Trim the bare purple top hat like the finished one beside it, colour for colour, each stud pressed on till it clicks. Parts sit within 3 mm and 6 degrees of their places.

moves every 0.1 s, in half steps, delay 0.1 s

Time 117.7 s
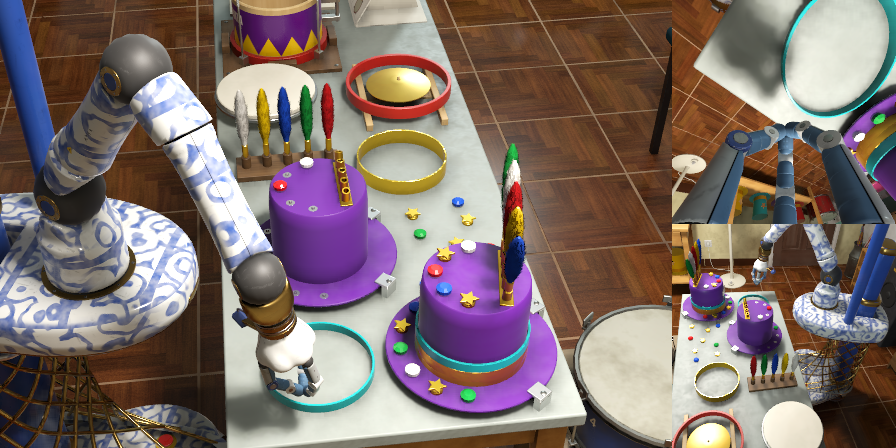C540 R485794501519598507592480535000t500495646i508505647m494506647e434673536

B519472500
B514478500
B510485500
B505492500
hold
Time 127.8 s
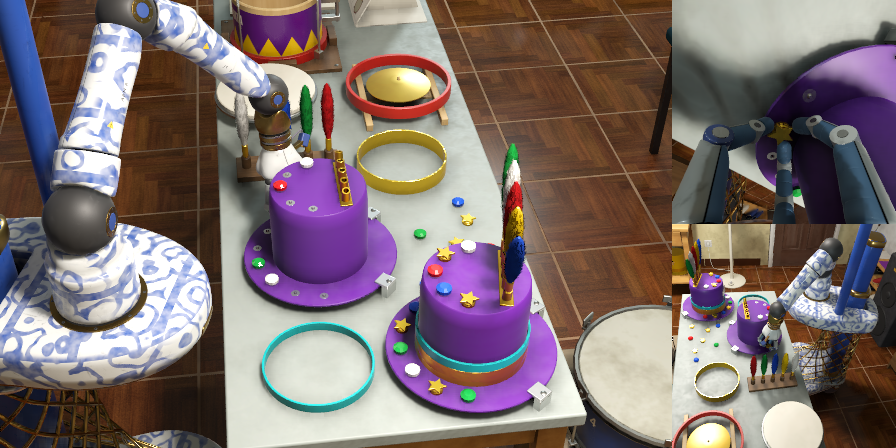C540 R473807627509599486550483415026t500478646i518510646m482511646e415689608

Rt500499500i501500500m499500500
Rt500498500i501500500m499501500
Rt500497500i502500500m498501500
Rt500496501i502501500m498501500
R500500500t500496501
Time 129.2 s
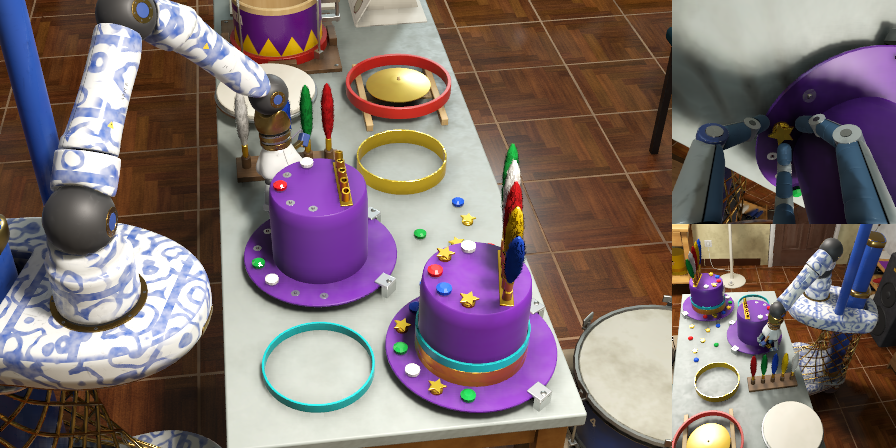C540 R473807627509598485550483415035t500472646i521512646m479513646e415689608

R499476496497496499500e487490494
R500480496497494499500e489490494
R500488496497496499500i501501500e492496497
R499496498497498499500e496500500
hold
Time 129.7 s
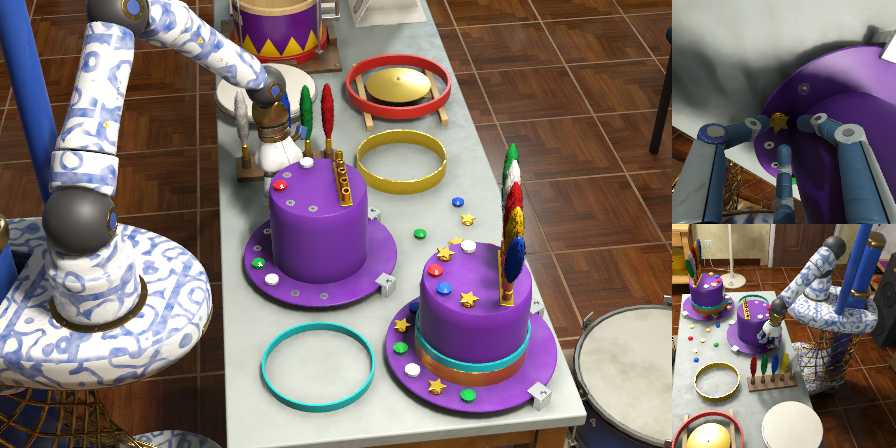C540 R473802626511598484553480417037t500473646i523513646m477514646e412687607

Rt500502500i498499500m502499500
Rt500504500i497498500m503498500
Ri497498500m503498500
Rt500504500i496498500m503498500
Rt500504500m504498500
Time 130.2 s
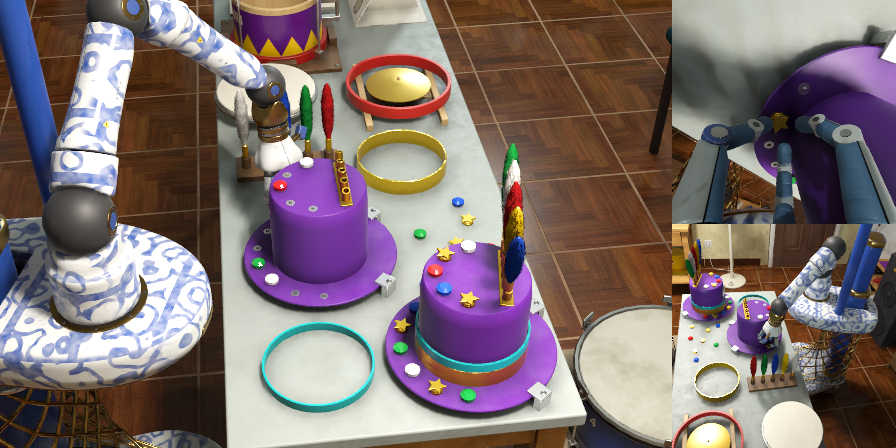C540 R473802626511598483553480417031t500477646i520511646m480512646e412687607

Ri496498500m504498500
Rt500504500i496498500m504498500
Rt500504500m504498500
Ri496498500m504497500
Rt500504500i496498500m504497500
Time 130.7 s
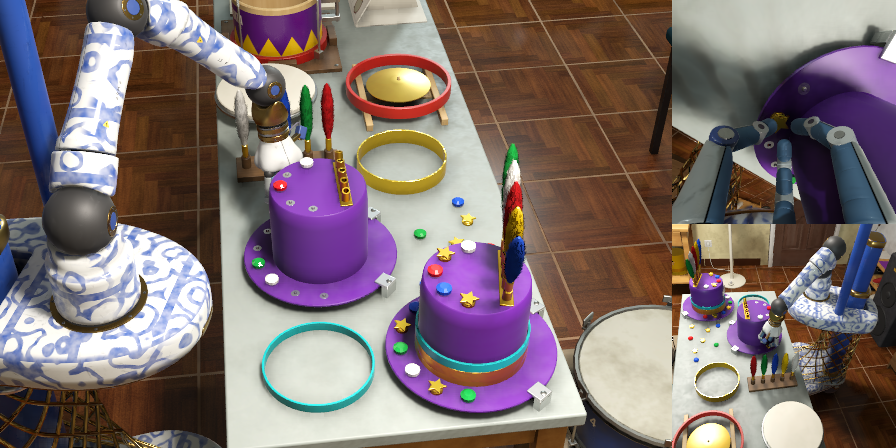C540 R473802626511598483553480417019t500483646i515509646m485509646e412687607

Rt500504500i496498500m504497500
Ri496498500m504498500
Rt500504500i496498500m504498500
Rt500504500i496498500m504498500
Rt500504500i496497500m504497500
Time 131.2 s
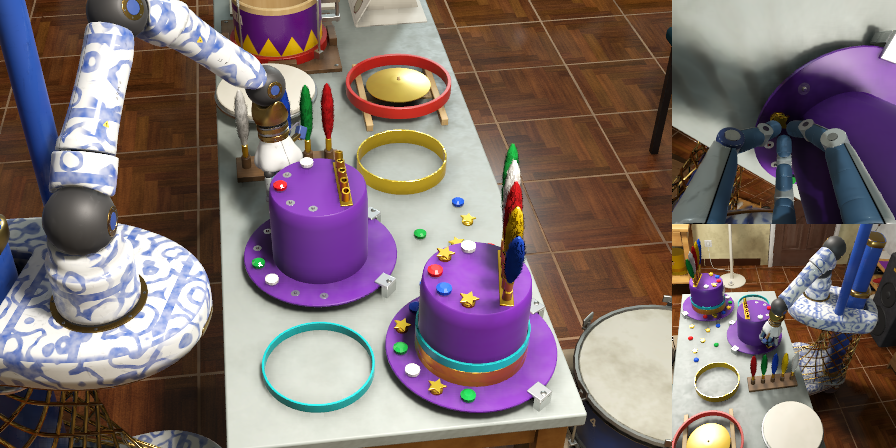C540 R473802626511598483553480417007t500488646i510506646m490506647e412687607

Rt500504500i496497500m504497500
Rt500504500i496497500m504497500
Rt500504501i496498500m504498500
R500500500t500501499i497498498m503498498
R500510500t500505498i493496496m507496496
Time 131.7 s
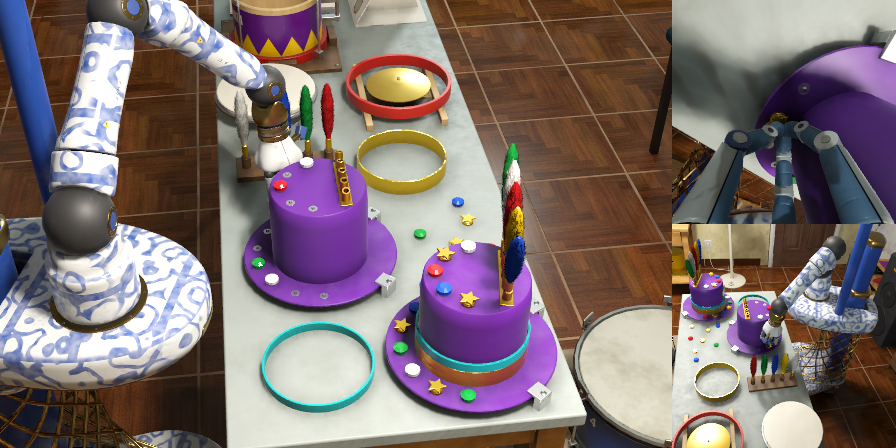C540 R473802626511598483553480417000t500492648i507504648m493504648e412687607

R500522500i492496496m508496496
R500526500t500506498i493496497
R501528497t500511494i483490489m517490489
R501530497t500527481i465479466m536479466
Rt500539464i455473438m545473438
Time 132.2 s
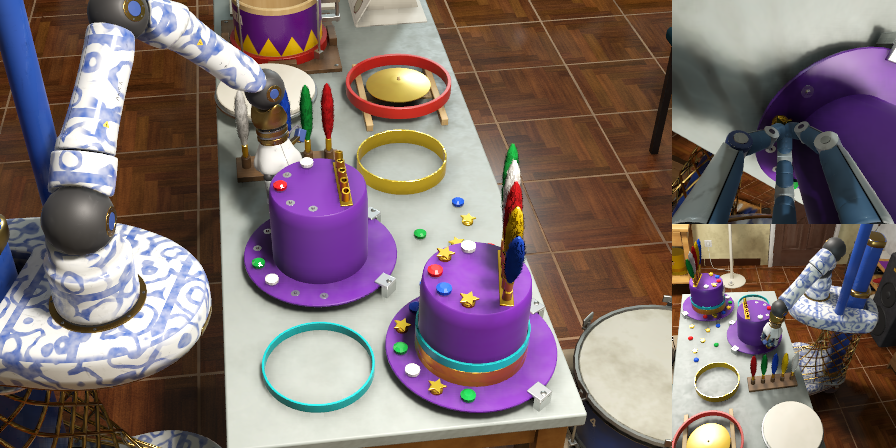C540 R472804627511598484553480417000t500495646i506504647m494504647e412688608

Rt500540461i455473434m546473433
Ri455473435m545473434
Rm545473436
R504526499i455473436
R504530499
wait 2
R502510499t500538463
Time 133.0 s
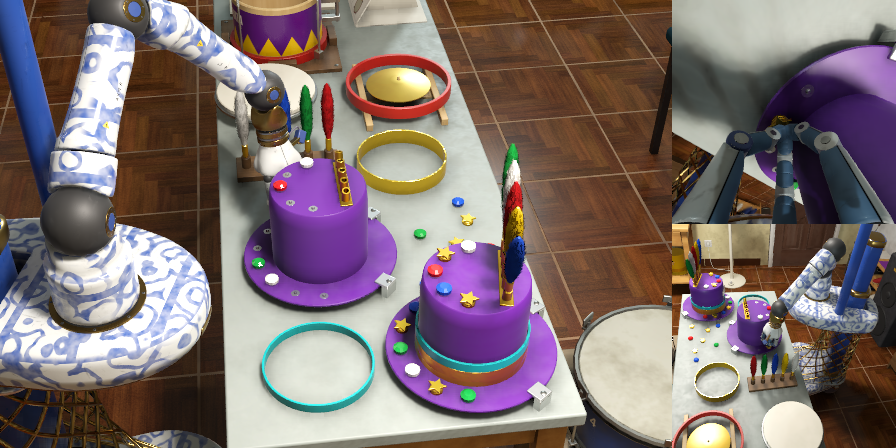C540 R472805626511598484553480417000t500497644i504504646m495504646e413689609

R503490501
R502464510
R504444522503504501500t500537464i456473437m545473437
R538458537508516503500t500526477i464477458m537477458
R579480545515528505500t500500495i490492488m511492488
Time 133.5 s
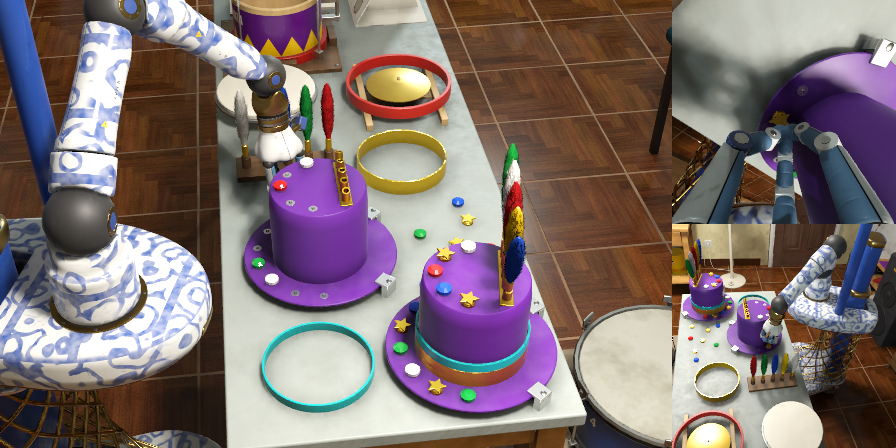C540 R473798629511598484552481417000t500497644i504504646m495504646e411686606

R602498542516532507500t500480502i515507500m485507500
R607504534516532509500t500479502i519510501m481510501
R610506518516530507500
R613506499513526506500i510506502m490506502
R609506477510520505500
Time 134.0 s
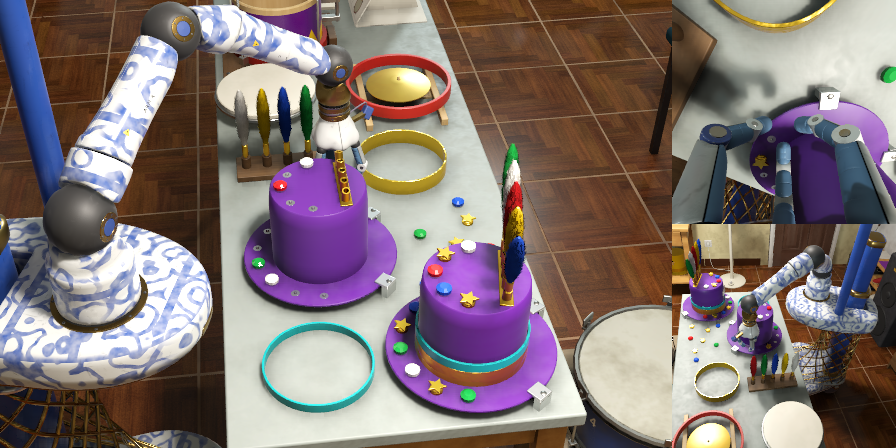C540 R500796638501600495526495404034t500474646i521512646m479511646e432697608

R605506460508516505500
R599506445508512503500m500501500
R596508437507510502500
R589514436504508500500
R580522441503506501500
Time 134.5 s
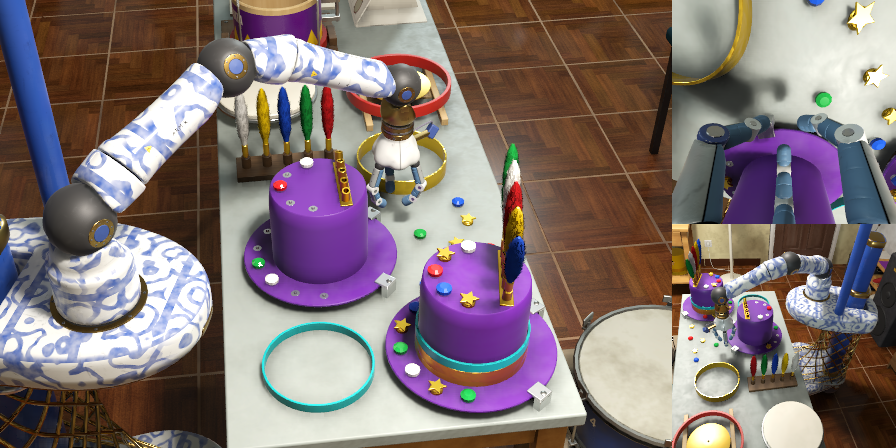C540 R527798626496600501513502401037t500473646i523513646m477513647e454710600

R555530460503504501500
R530532478
R512520491502502499500
hold
hold
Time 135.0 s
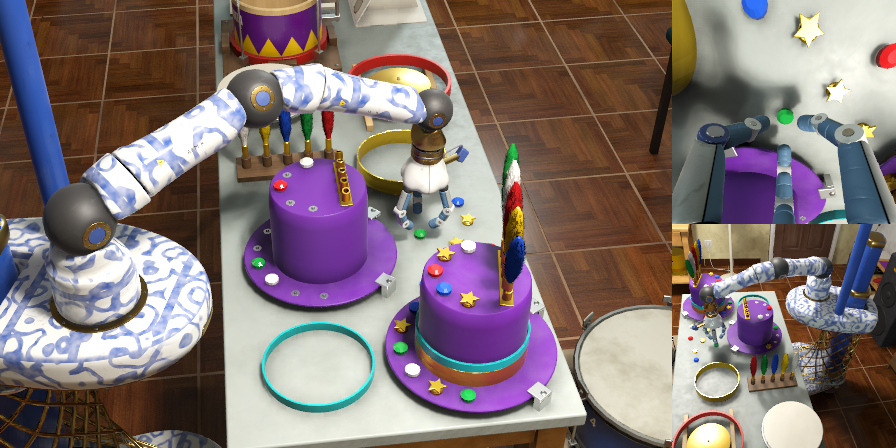C540 R537804618495600503510504401037t500473646i523513646m477513647e465720593

hold
R500512500
R502526499499498498500
R502534499
R500532500500498500500
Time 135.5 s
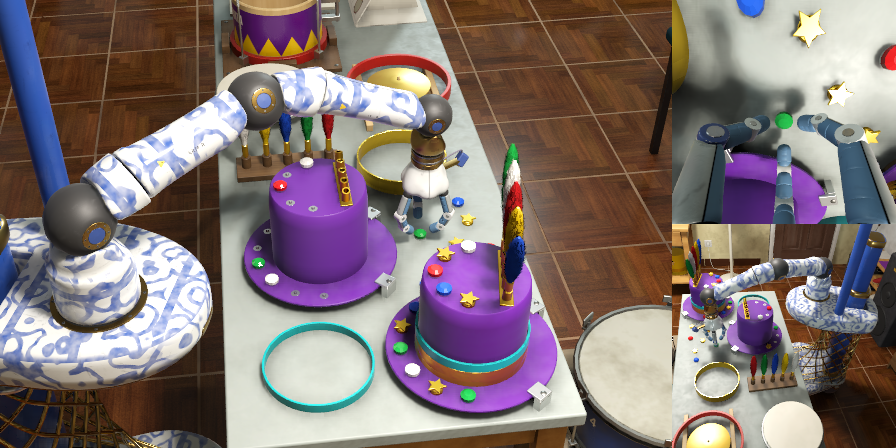C540 R537808618496600503511503401037t500473646i523513646m477513647e465721593

R500528500
R500524500
R500514500
R500504500
Ri501501501
Rt500502500i499500501m502498500
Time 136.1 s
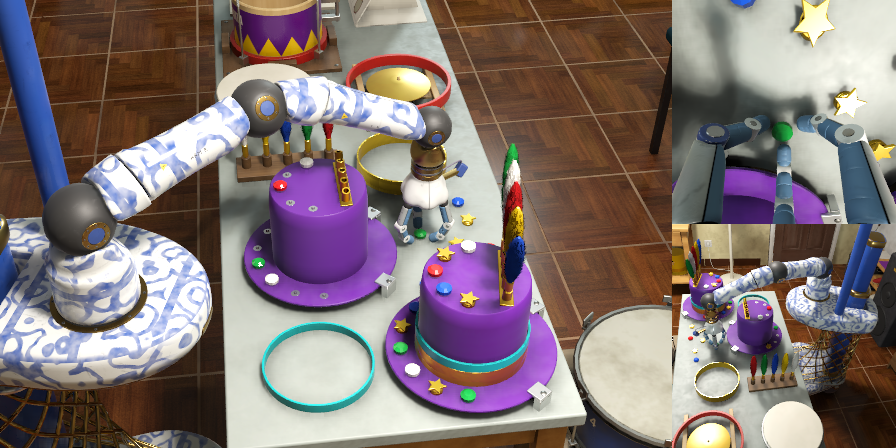C540 R538813618496600503512503401036t500473646i522513646m477513647e466725593

Rt500507501i495497501m507496500
Rt500511501i491495501m509495500
Rt500502500i497498500m503498499
Rt500506497i492495497m508495496
Rt500508496i489493495m512493494
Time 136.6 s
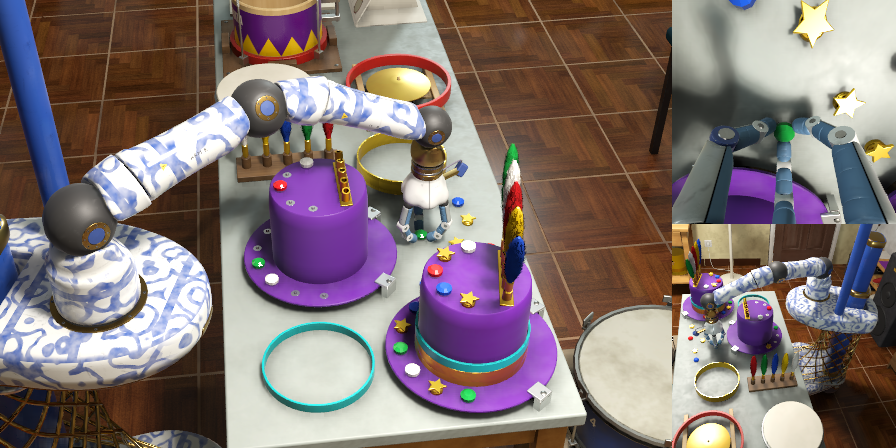C540 R538813618496600503512503401023t500481647i517510647m483510647e466725593

Rt500509496m512493495
Rt500508497
hold
Ri490494495
hold
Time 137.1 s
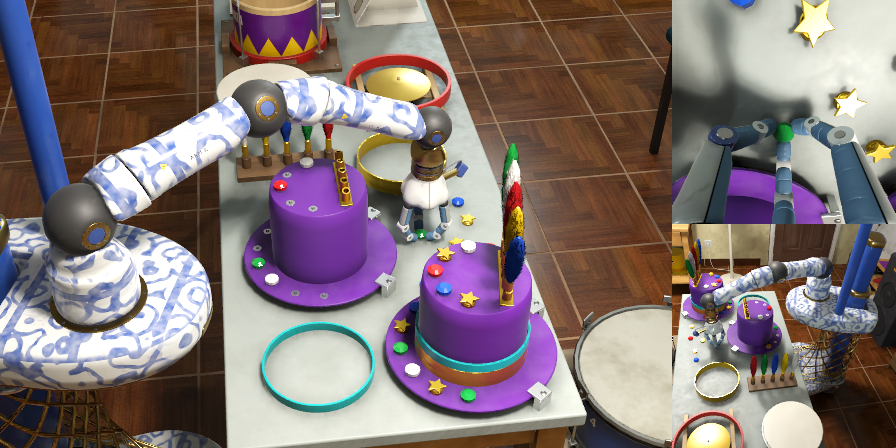C540 R538813618496600503512503401020t500482646i515509646m485508646e466725593

R498500501
R499482498e493492505
R499462492500502500500
R494448468500510500500
R490450440503520501500
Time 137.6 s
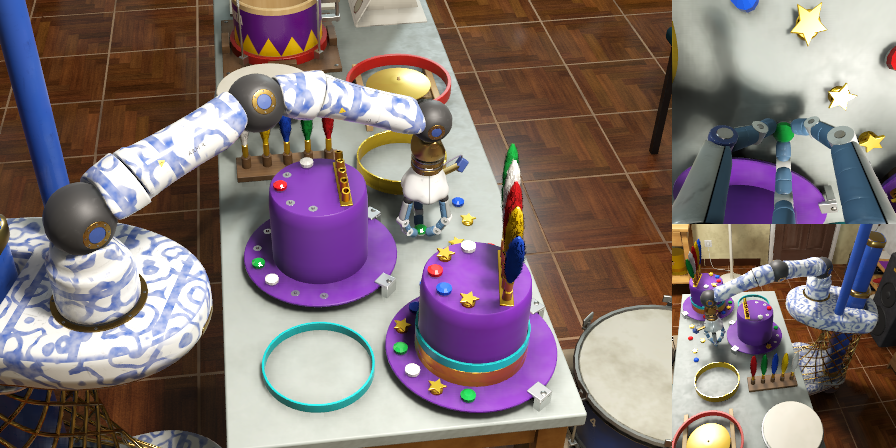C540 R537809617496600503510503401019t500482646i515509646m485508646e465723594

R480466415503530501500
R470484404503536501500
R458494407503536501500
R448494411503536503500
R440492416503538503500
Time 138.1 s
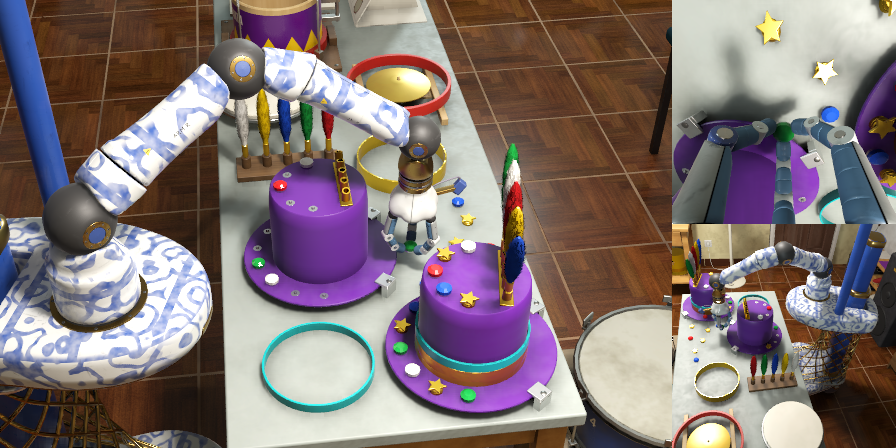C540 R530802595497600508482507402019t500482646i515509646m485508646e460704589

R436492422503538503500e468446484
R430490428501536504500
R426486436501536504500
R419482445502538506500
R416480453504538505500
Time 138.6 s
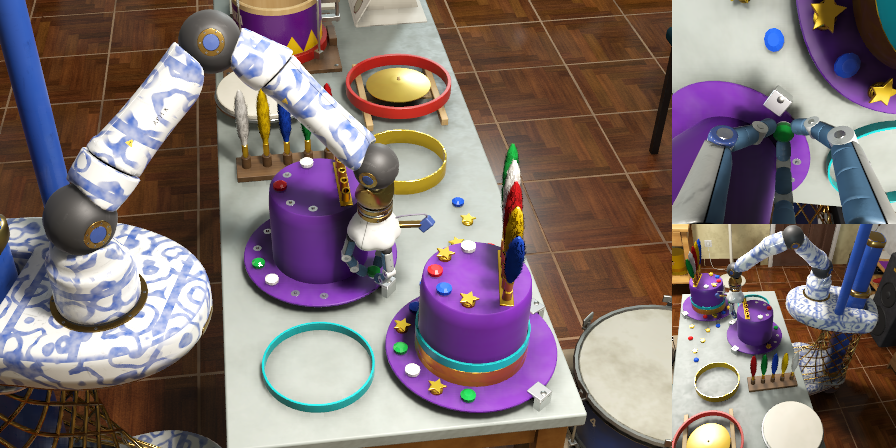C540 R513800577499599512452510413019t500482646i515509646m485508646e451688584

R415486464504534505500
R419494473502532506500
R443508490501524504500
R469518503501512504500
R487516505499504503500
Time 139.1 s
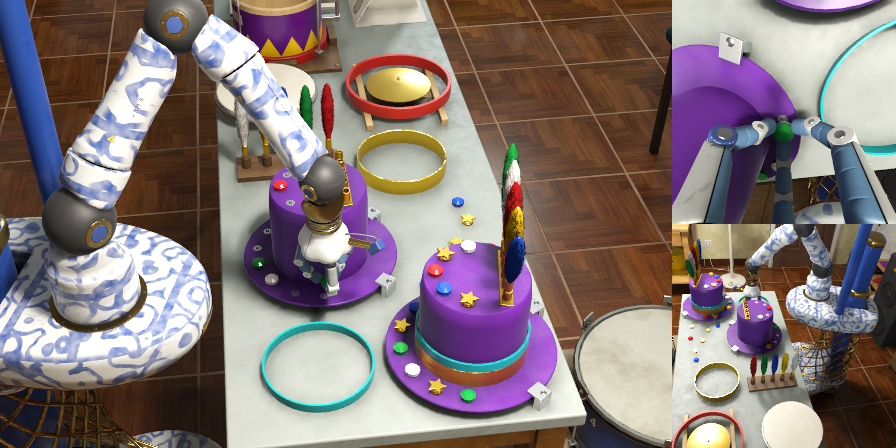C540 R492799569500599516428511432019t500482646i515509646m485508646e441677578

hold
hold
hold
R500510504503492501500t500509497i488494495m513494494
R499520509506486498500t500510496i487494494m514493493
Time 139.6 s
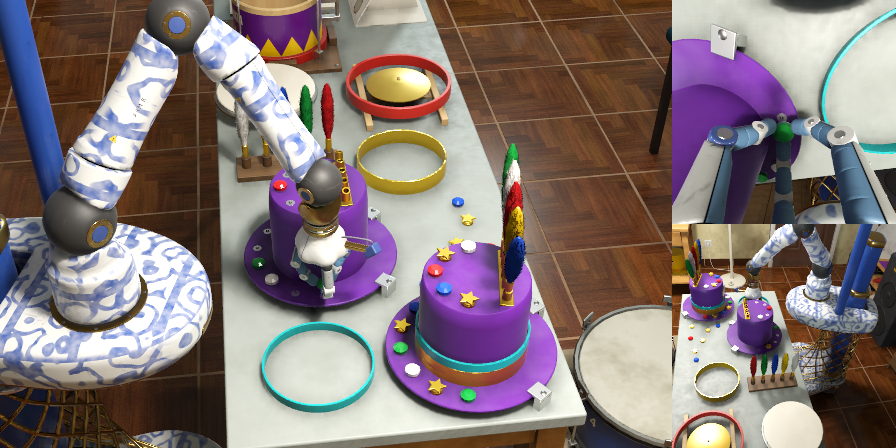C540 R491800569499599515427510432019t500482646i515509646m485508646e441677579

R501526508506484498500
R500524506504488499500
R499520503502492499500
R501516502501496497500t500507497i490495495m511494495
R500510500t500502499i497498498m504498498
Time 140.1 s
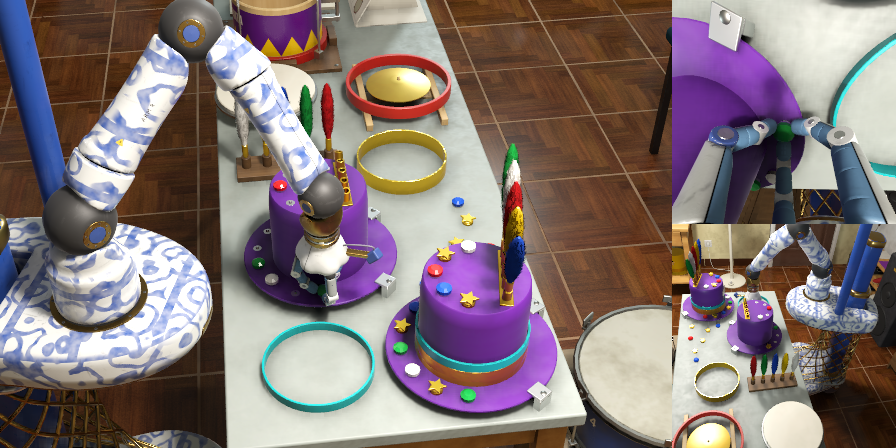C540 R491806571498598519435513425019t500482646i515509646m485508646e446680578

Rt500499500i501500500m499500500
Rt500499500i502501501m499501500
Rt500499500m499501500
Rt500498500i503502501m499502500
Rt500497500i505503501m498502500
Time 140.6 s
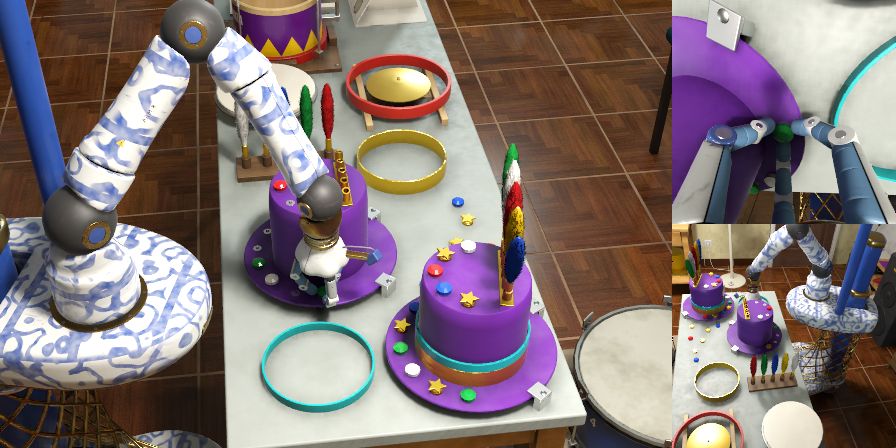C540 R491807571499598519436514425023t500479647i515509645m483509647e446680578

hold
Ri506504501
Ri506504501
R500498500t500503500i502501502m503499500
R500488500t500505500i500500502m504498500
R500476500503500501500t500507500i497498502m505498500
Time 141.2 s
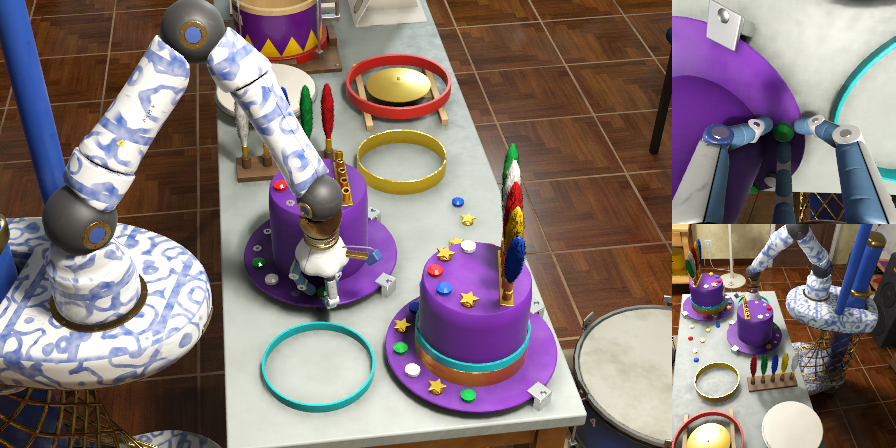C540 R491807571499598519435514425028t500477647i519511645m481511647e446680578

R500476500516500502500i491495500m505497500
R500484500529500502500t500505500i495497500m505497500
R502492499522500502500t500505500i495497500
Rt500503499i497498498m503498498
Rt500506497i492495496m508495496
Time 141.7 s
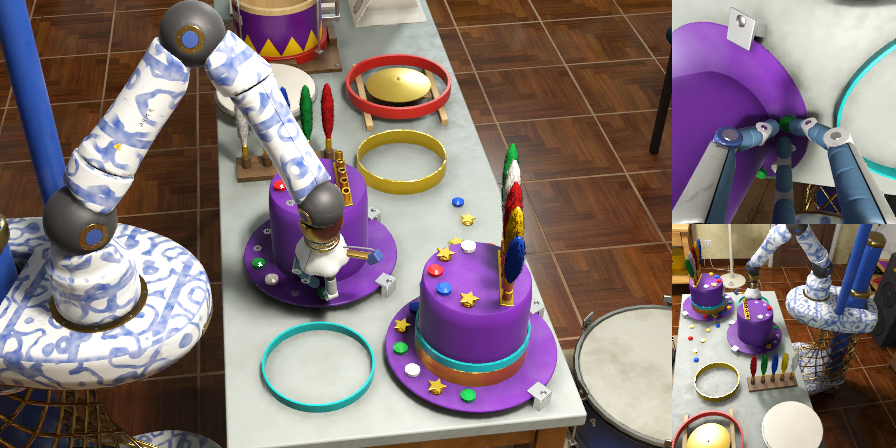C540 R491803572498595531435522427014t500485647i513508647m488507647e447678571

Rt500504500i496497500m503498500
R499500498i498499501
Ri499500502m501500502
Rt500504501i497498501m503498501
R500502500t500505500i496498500m504498500
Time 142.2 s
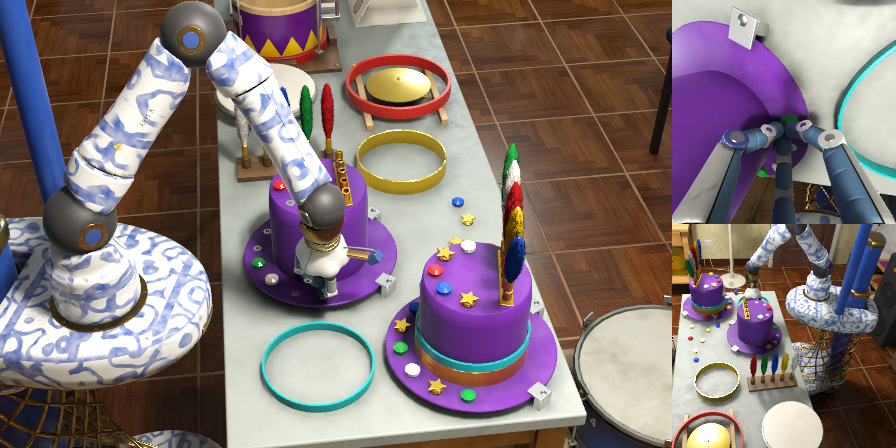C540 R491802572497595532435523427003t500491646i508505646m492505646e448678571

R500510500t500502499i498499499m502499499e507510508
R500520500t500505497i494496496m507496496
R498528501i495497497
R499530503
R501530504t500506498
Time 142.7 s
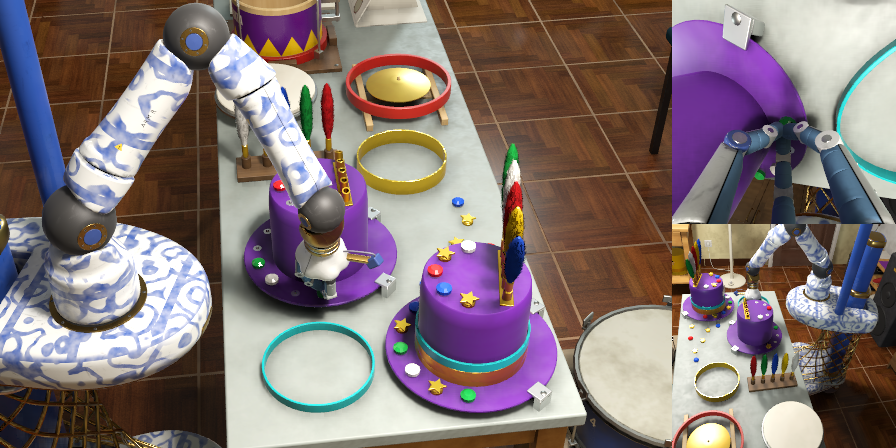C540 R491804571497595532435523427000t500492647i505502645m492502646e449680571

R504526505500500500500t500508496i495498499m511497496
Rt500509496
Rm513496495
R502526506
R502528506
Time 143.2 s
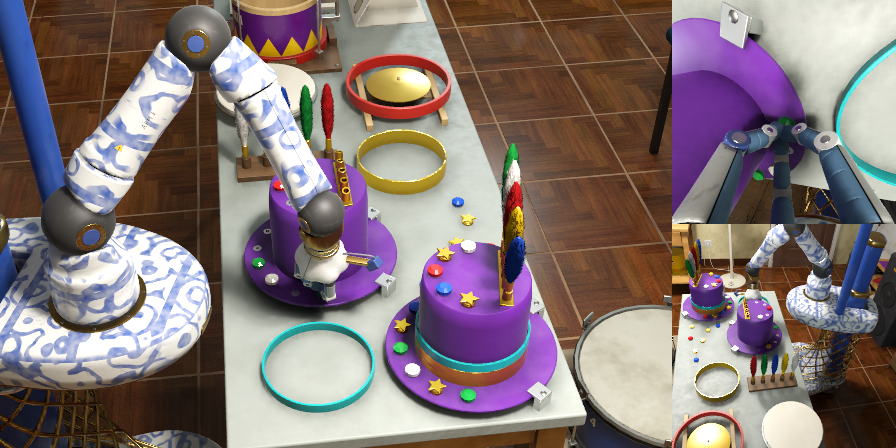C540 R491805571497594533435524428000t500491647i502501643m490502647e450680571

R502530506
hold
hold
R502514506
R502494506
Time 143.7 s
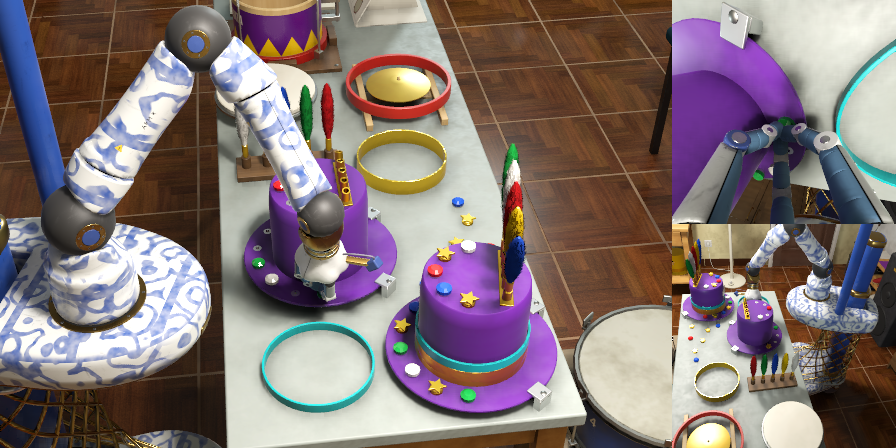C540 R491805571497594534435524428000t500491647i502501643m489502648e450680571

R504474499i496497499
R507456491i495496498
R533454496494494496500t500500498i501499499m504500496
R564464512490486495500t500488500i513506501m492507499
R585484527487480494500t500480500i520511501m484512499
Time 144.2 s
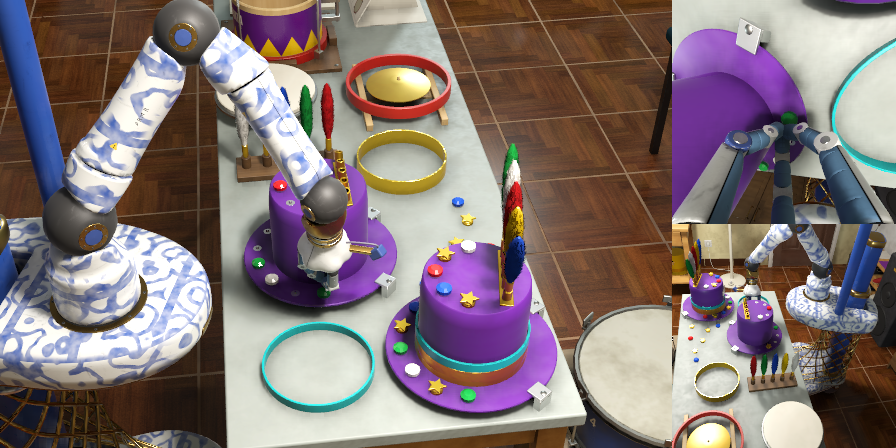C540 R494797570498595531437523426000t500492647i504503646m492502648e445677570

R592498533486480492500t500481500i519511501m483512500
R594506539486478492500e536554544
R597506540484478493500
R597508540484478493500
R596508538486478492500
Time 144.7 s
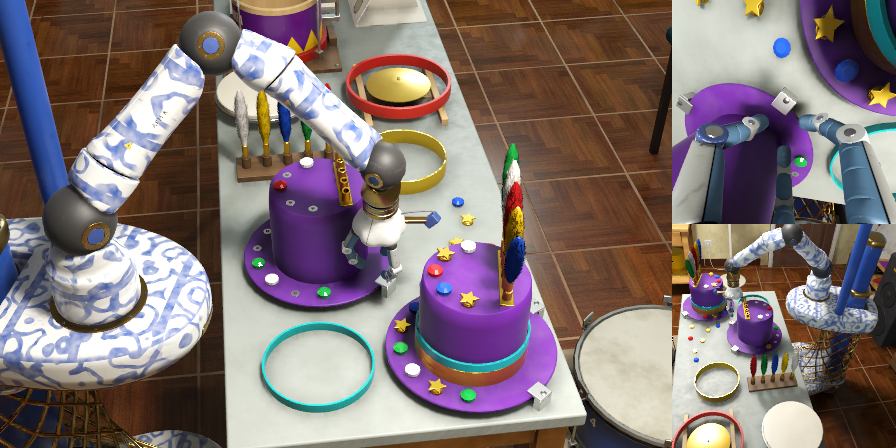C540 R518796578498598518453515413041t500471647i524514646m475514646e453688580

R597508540487478494500
R596510538485478495500
R591516536485480495500
R581522533490482495500
R556528523494486496500
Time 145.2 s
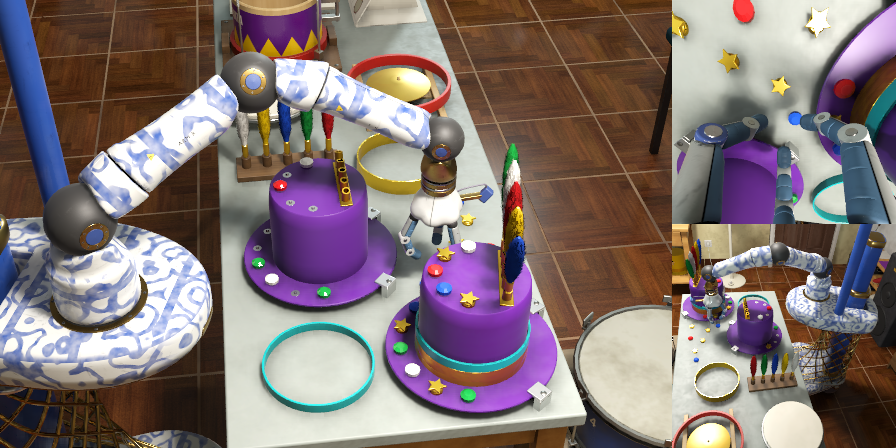C540 R541798587498600505470504405043t500471647i525515646m475515646e467710584

R530532510497492497500
R510520503
R503508501
hold
hold
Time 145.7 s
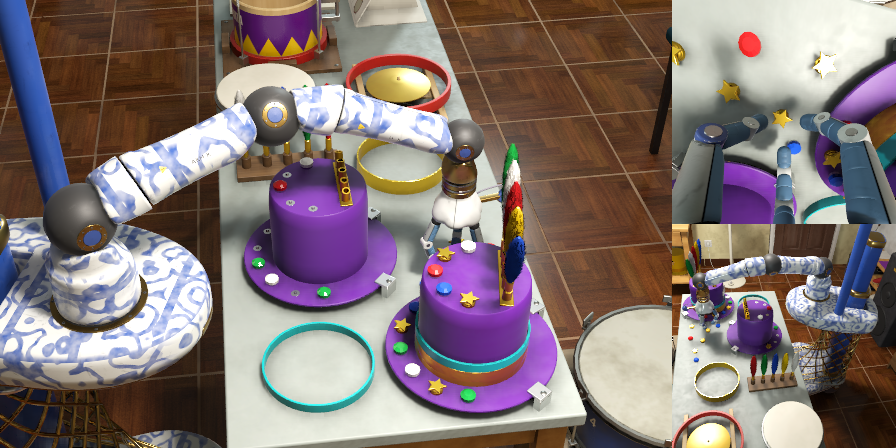C540 R551804591500600500478500402043t500471647i525515646m475515646e472722582

R500512500
R498526501
R498534501
R498532501
R497528499
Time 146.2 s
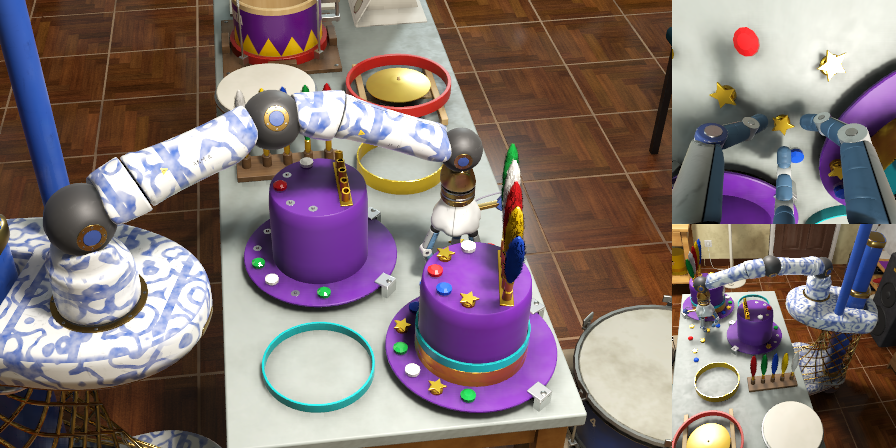C540 R551809591500600500478500402043t500471647i525515646m475515646e473724583

R497524499
R498514501
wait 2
Rt500503500i498499500m502499500
Rt500508500i493496500m507496500
Rt500507500i495497500m505497500
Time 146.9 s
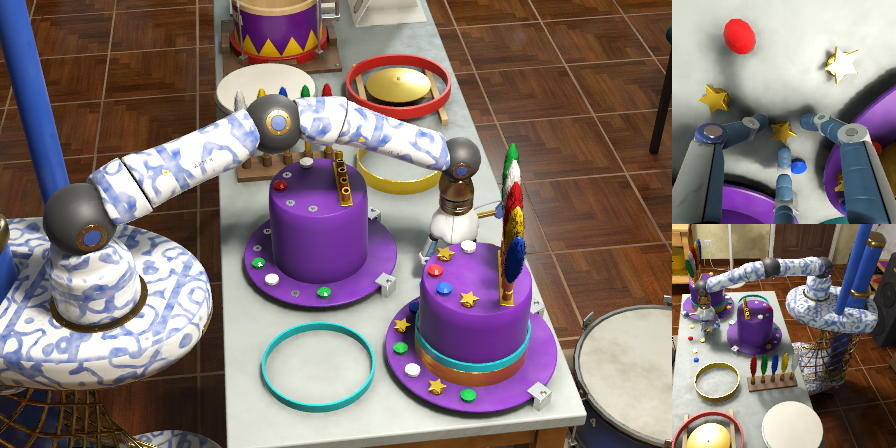C540 R550813591500600500478500402043t500471647i525515646m475515646e473726583

Rt500504498i495497498m505497498
Rt500502500i499499500m501499500
Rt500504500i496498500m503498500
Rt500503501i498499501
Rt500501500i499500500m503498500
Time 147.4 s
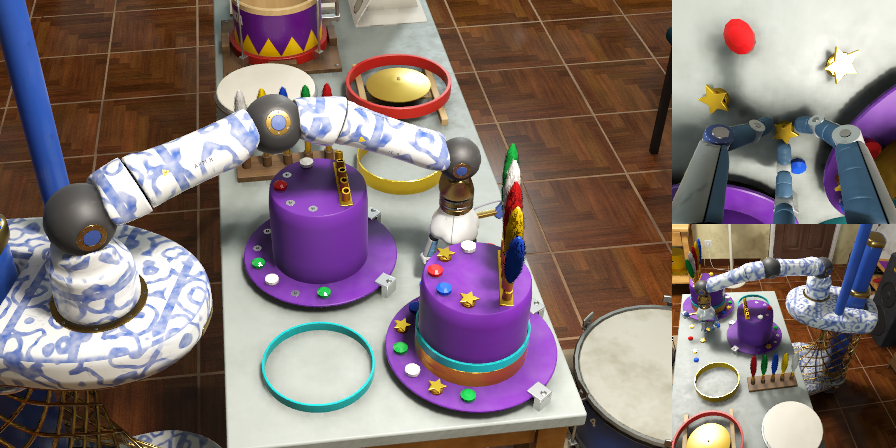C540 R550813591500600500478500402029t500479646i520511646m480511646e473726583

Rt500502499i497498499m502499499
Rt500504498i494496497m505497497
Rt500503499i496497498m503498498
Rm503499499
hold
hold
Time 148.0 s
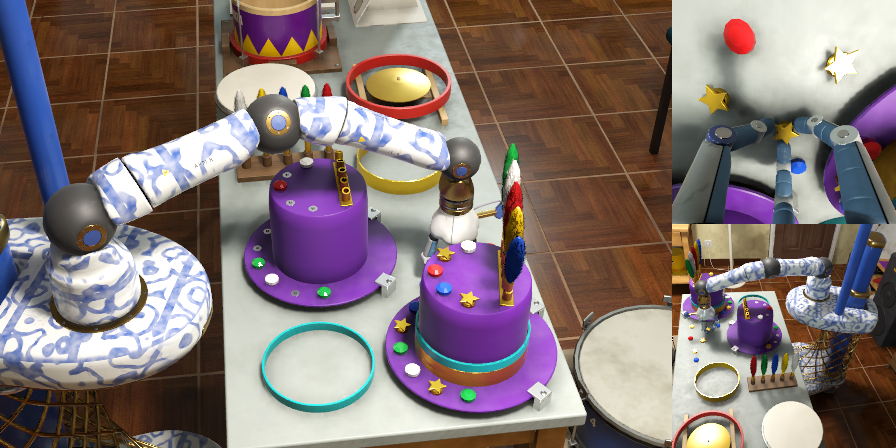C540 R550813591500600500478500402026t500480646i519511646m482510646e473726583

R500480500
R496456501
R486434503
R474418510500498500500
R459412516500496500500e456426525
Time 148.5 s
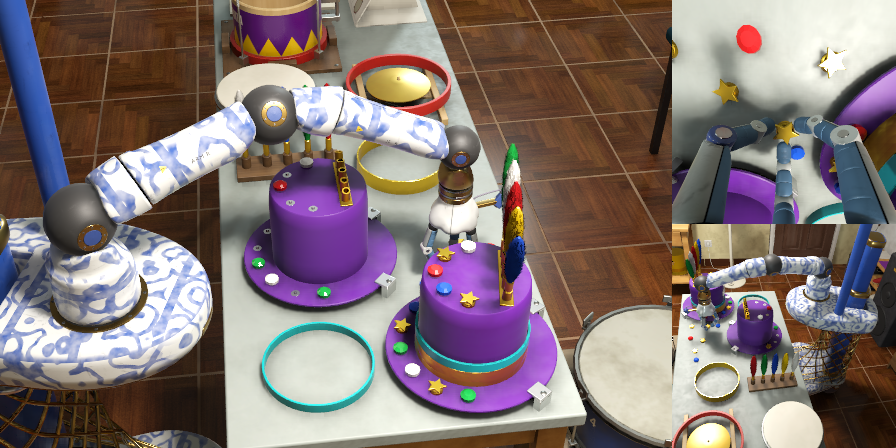C540 R549805592501600500478500402026t500480646i519511646m481511646e471720584

R445412519498494501500t500503499i495497498m504498499
R438414522499494503500t500504498m504498498
R433414521499494503500
R431416522501494502500
R429418523500494500500t500503499
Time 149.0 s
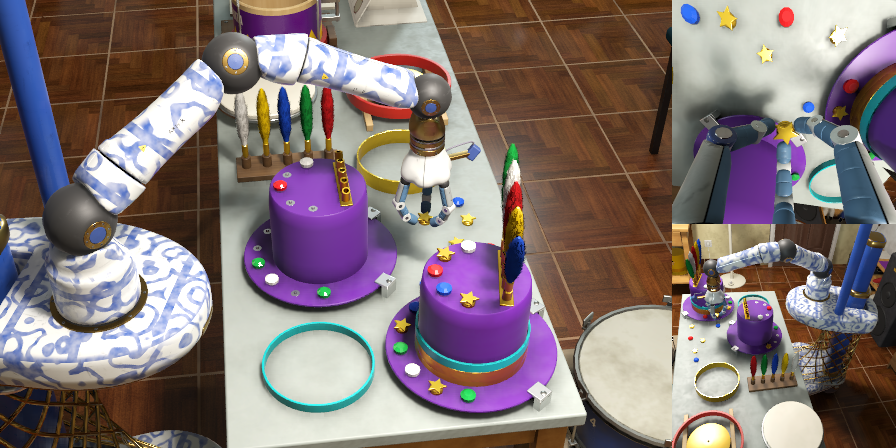C540 R535782597500600500483500401026t500480646i519511646m482510646e456699589

R427420522498494501500
R424424521499494503500
R419430518499494503500
R412438517499492503500e420446488
R403454516498492501500
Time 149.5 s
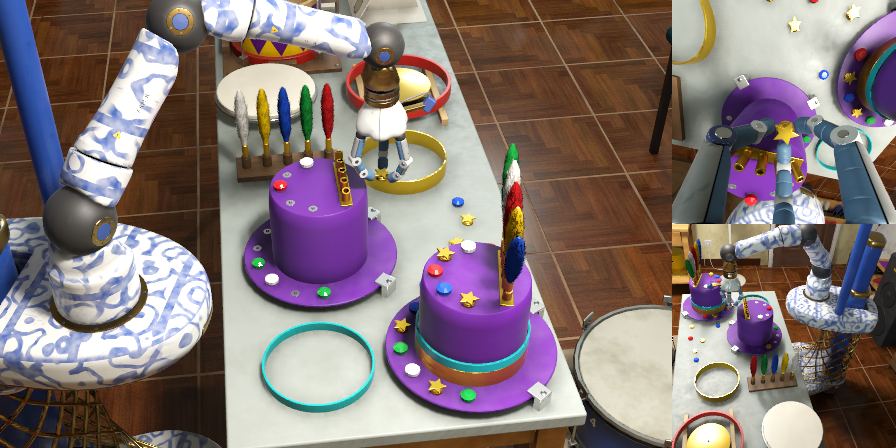C540 R515762602501600501488501401026t500480646i519511646m482510646e437680588

R398472513498494501500
R394486513499492503500
R393496517499490503500
R400504524499490503500
R409510526499492503500
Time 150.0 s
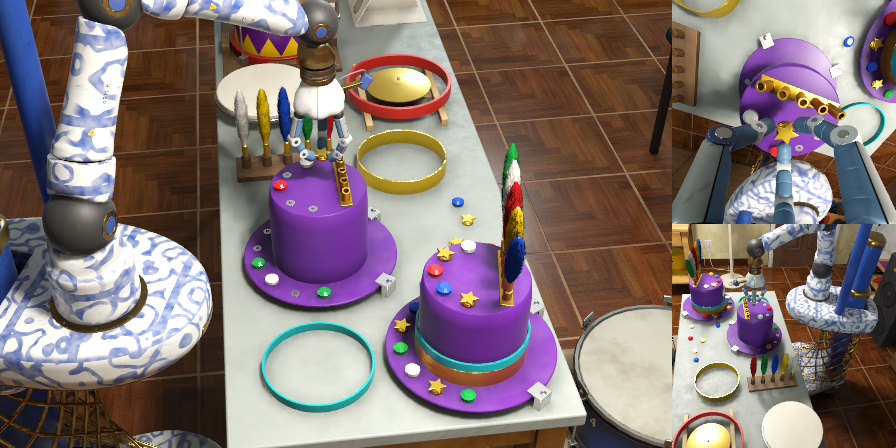C540 R491755606501600500495501400026t500480646i519511646m482510646e416667579

R440522521498494501500
R470530511500496500500
R491522504
hold
Ri495496498m504499499
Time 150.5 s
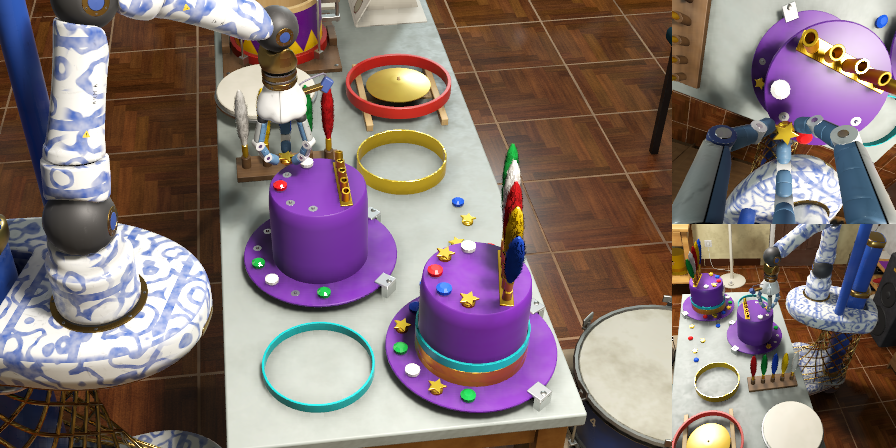C540 R475761611501600500501500400026t500480646i519511646m482510646e410664574

R500500500
R500502500
R501512502500498500500
R499522503500496500500
R499526503500494500500
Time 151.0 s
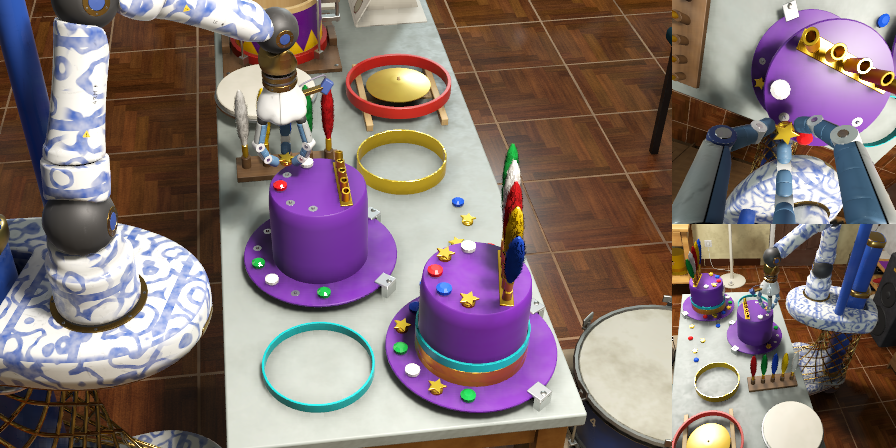C540 R475761610500600500501500400026t500480646i519510646m482511646e410665575

R500524500
R500520500
R500516500t500503499i496497498m503499499
R500508500t500501500i498499500m501500500
Rt500499500i501500500m499500500
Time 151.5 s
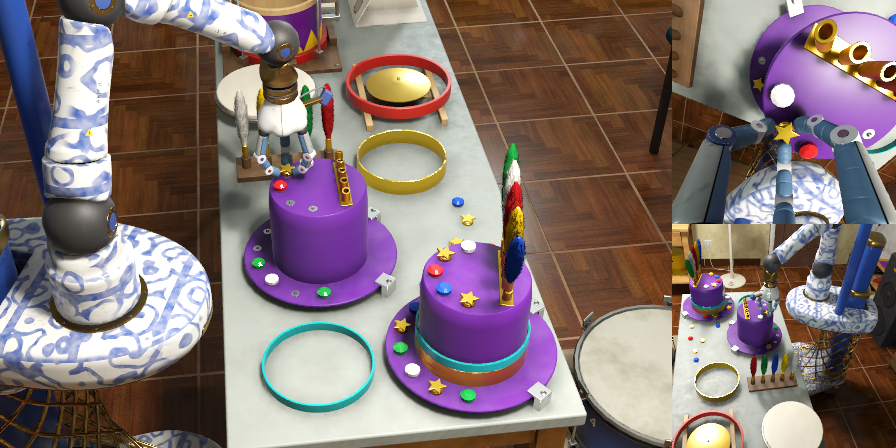C540 R475768611500600500504500400026t500480646i519510646m482511646e411666578

Rt500498500i501501500m499501500
Rt500498500i502501500m498501500
Rt500497500i502501500m498502500
Rt500497500i503502500m497502500
Rt500496500
hold
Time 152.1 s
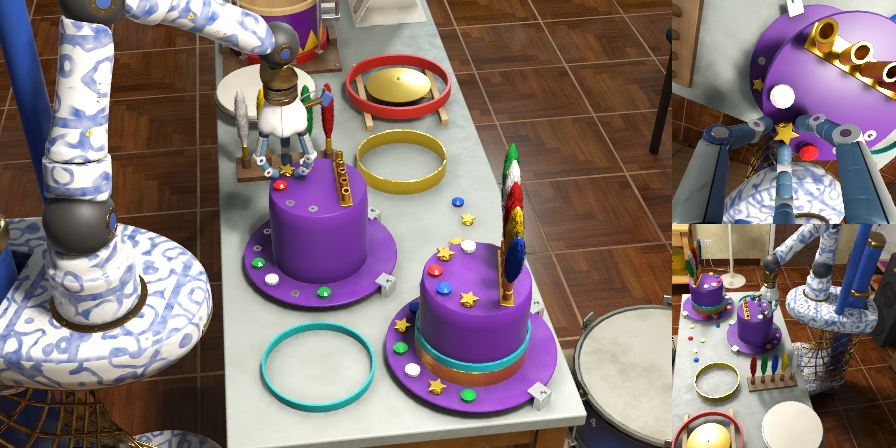C540 R475768611500600500504500400033t500476646i522512647m479512646e411666578

Rm499500500
hold
Rm499500500
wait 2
R500490500
R499482498
R500480496
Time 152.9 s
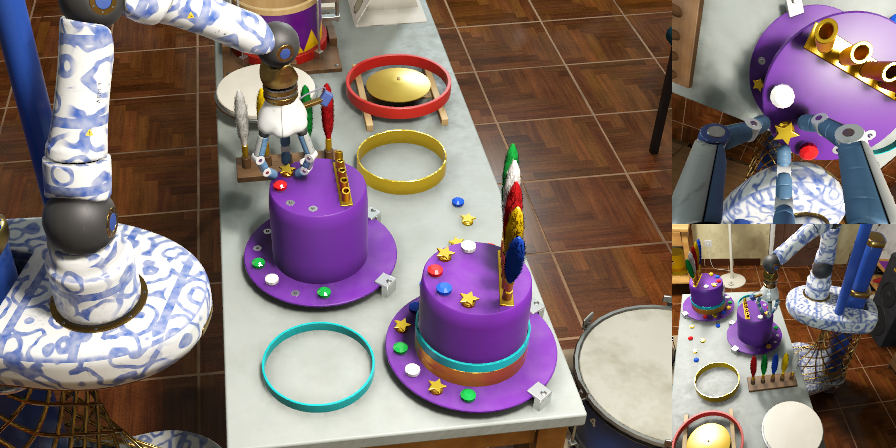C540 R475767611500600500504500400037t500474646i523513647m477513646e411666578

R502484493
R502490495
hold
hold
Rt500502500i497499500m502499500
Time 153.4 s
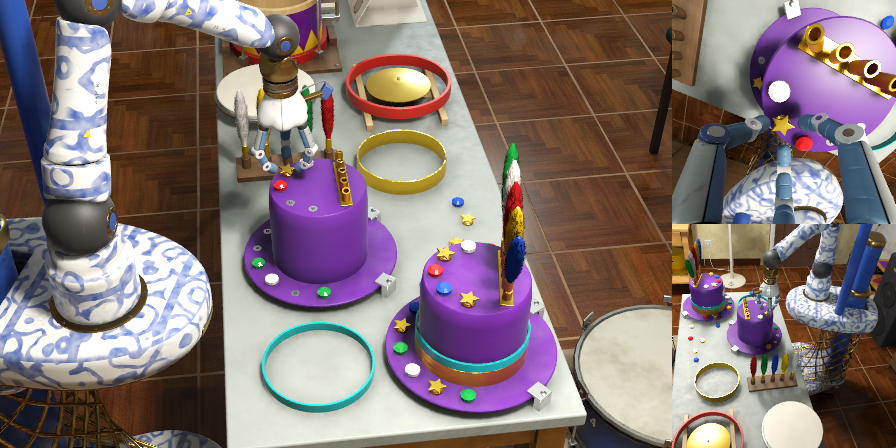C540 R475764610500600500504500400037t500474646i523513647m477513646e411665576

Rt500505500i495498500m504498500
hold
Rt500505500i495497500m504498500
Rt500505500i496497500m504498500
Rt500505500i496497500m504498500
Rt500505500i495497500m504498500
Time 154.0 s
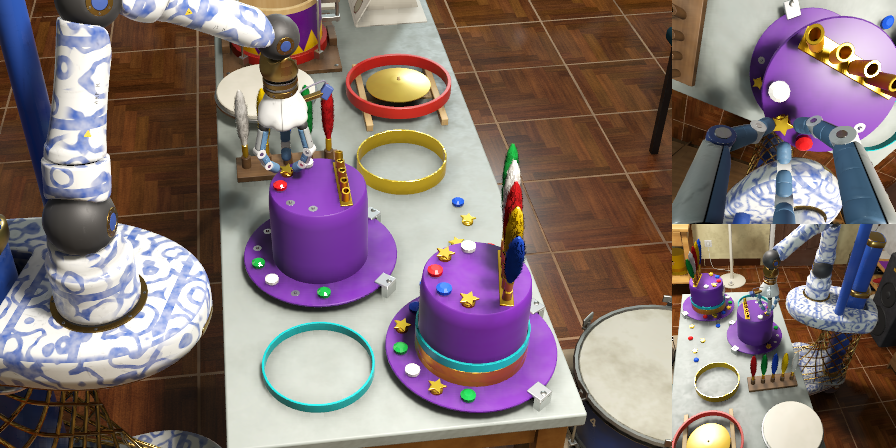C540 R475764610500600500504500400027t500479646i518511647m481511646e411665576

Rt500505500i495497500m504498500
Rt500505500i495497500m504498500
Rt500505500i495497500m504497500
Rt500505500i495497500m504497500
Rt500505500i495497499m504497500
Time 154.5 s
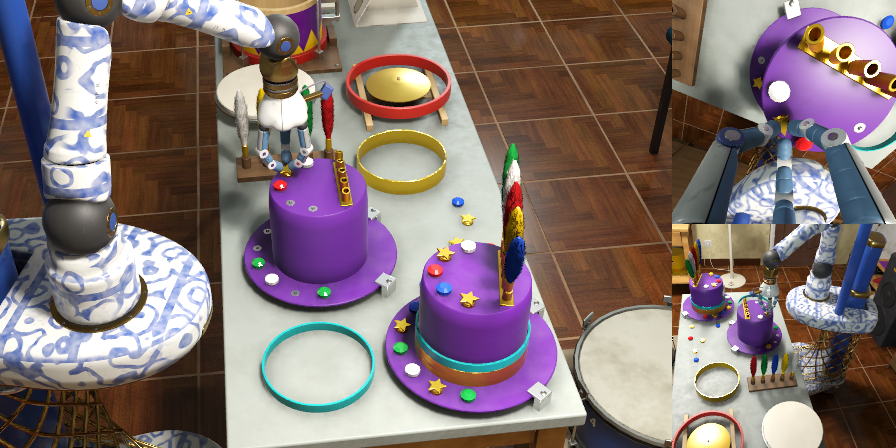C540 R475764610500600500504500400011t500488646i511506647m487508646e411665576

Rt500505500i495497499m504498500
Rt500505500i495497500m504498500
R500502500m504498500
R500510500i497498499m505497500
R500520500i496497498m502499499
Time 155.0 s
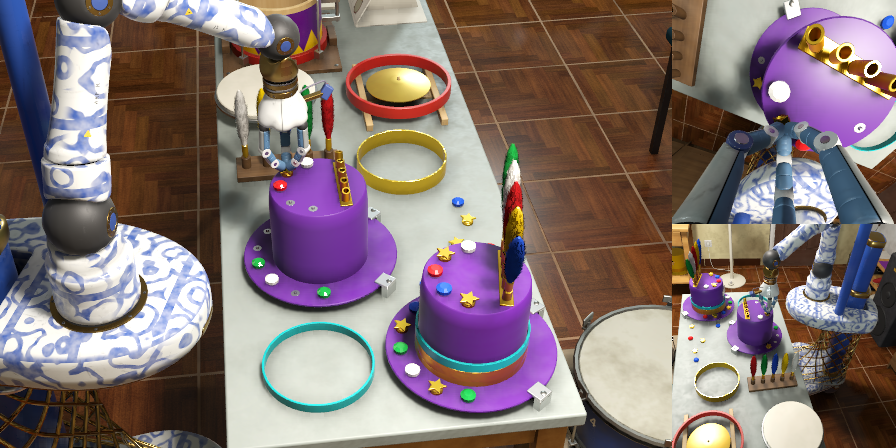C540 R475764610500600500504500400001t500493647i506504648m491505647e411665576

R498526501t500506497i493495496m506497497
R498532501t500523485i473484478m525485479
R500534500t500537470i459475453m540477455e502510523
Rt500542458i455472433m544474436
Ri455472435m544475438
